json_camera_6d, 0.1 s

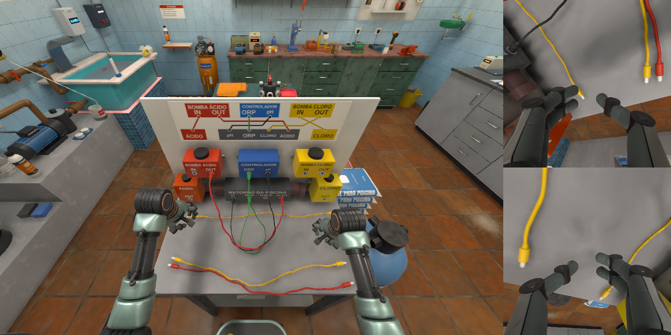R 285 272 717, 5 51 86, -57 -69 44, 25, tips 0 -22 145, 12 20 146, -12 21 146. L -244 200 684, 6 47 88, -54 76 -37, 26, tips 0 22 145, 12 -21 146, -12 -21 147. Base. Head 0 46. Camera 762, 0 -70 -72
{"right": {"position": [0.285, 0.272, 0.717], "rotation": [-0.820, 0.511, -0.259, -0.571, -0.691, 0.443], "gripper": 0.025, "thumb": [0.000, -0.022, 0.145], "index": [0.012, 0.020, 0.146], "middle": [-0.012, 0.021, 0.146]}, "left": {"position": [-0.244, 0.200, 0.684], "rotation": [0.841, 0.451, -0.298, -0.538, 0.756, -0.373], "gripper": 0.026, "thumb": [0.000, 0.022, 0.145], "index": [0.012, -0.021, 0.146], "middle": [-0.012, -0.021, 0.147]}, "base": [0.000, 0.000, 0.000], "head": [0.002, 0.799]}

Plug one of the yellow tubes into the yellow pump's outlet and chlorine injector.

{"right": {"position": [0.314, 0.251, 0.733], "rotation": [-0.888, 0.416, -0.198, -0.454, -0.715, 0.532], "gripper": 0.025, "thumb": [0.000, -0.022, 0.145], "index": [0.012, 0.020, 0.147], "middle": [-0.012, 0.021, 0.147]}, "left": {"position": [-0.254, 0.199, 0.707], "rotation": [0.911, 0.354, -0.214, -0.413, 0.773, -0.481], "gripper": 0.025, "thumb": [0.000, 0.022, 0.145], "index": [0.012, -0.020, 0.146], "middle": [-0.012, -0.020, 0.146]}, "base": [0.000, 0.000, 0.000], "head": [0.002, 0.799]}
